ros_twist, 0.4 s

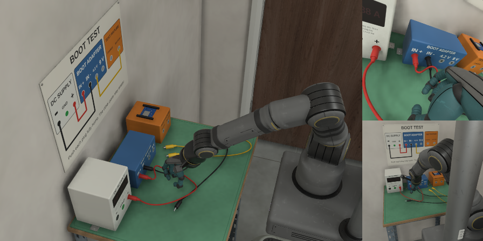R 466 174 48, 2 30 -95, 81 -57 -16, 13, tips 15 21 91, 15 57 91, 5 36 62. Base. Camera 159 953 1061, 25 -70 -67, -95 -32 -1

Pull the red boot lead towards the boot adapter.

twist: {linear: {x: -0.055, y: 0.040, z: -0.031}, angular: {x: -0.16, y: -0.25, z: 0.79}}
gripper: {position: 0.013}
thumb: {thumb_x: 0.000, thumb_y: 0.000, thumb_z: 0.000}
index: {index_x: 0.000, index_y: 0.000, index_z: 0.000}
middle: {middle_x: 0.000, middle_y: 0.000, middle_z: 0.000}
cmd_vel: {linear: {x: 0.000, y: 0.000}, angular: {z: 0.000}}
